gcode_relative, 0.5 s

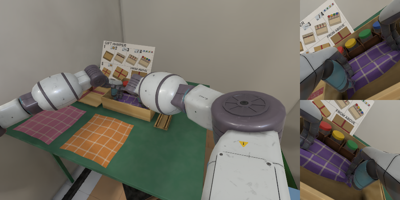R 953 27 828, 7 -1 -100, 99 -9 7, 0, tips 21 56 148, 30 71 153, 6 70 152. L 969 211 829, 6 -1 -100, -99 9 -6, 11, tips 21 -41 154, 30 -73 155, 6 -71 155. Base. Camera 312 -190 1376, 77 22 -60, 29 -96 1

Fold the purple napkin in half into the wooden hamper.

T1 G91 G1 X-0.9 Y0.3 Z-0.5
T1 M100 (thumb) 0.3 1.9 -0.4
T1 M100 (index) -0.6 -2.4 -0.2
T1 M100 (middle) -0.2 -1.1 -0.1
T2 G91 G1 X-5.9 Y0.7 Z0.1 A0.0 B0.0 C0.0 S0.0
T2 M100 (thumb) 0.2 -8.8 -0.4
T2 M100 (index) 0.0 8.6 -0.2
T2 M100 (middle) 0.0 8.6 0.2
